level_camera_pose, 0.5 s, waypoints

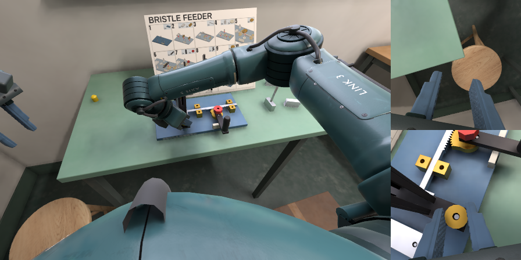R -35 397 376, 41 81 42, 71 0 -71, 26. L -371 277 224, 0 100 0, -32 0 -95, 36. Base. Head -12 50. Camera 1259, 0 77 64, 100 0 0
R491599344541581542571500429026 L407569306500600500468500405036 B500500500 E500500

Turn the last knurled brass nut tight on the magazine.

R491599344543581540567501426036
